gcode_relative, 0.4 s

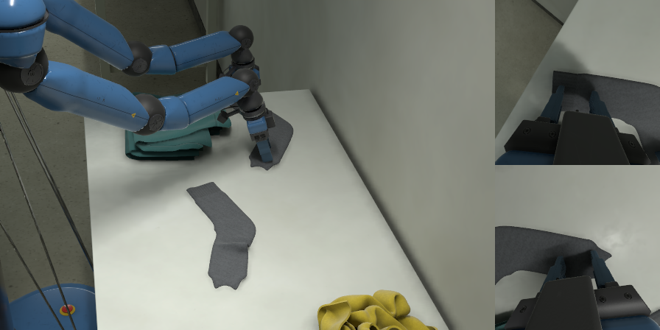R 674 75 842, 29 -5 -96, -16 -99 0, 50. L 686 357 840, 14 7 -99, 42 -91 0, 50. Base. Camera 202 -1587 1965, 20 80 -56, 97 -22 4

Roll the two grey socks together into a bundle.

T1 G91 G1 X-0.3 Y-0.6 Z-5.2
T2 G91 G1 X0.3 Y-0.3 Z-2.0
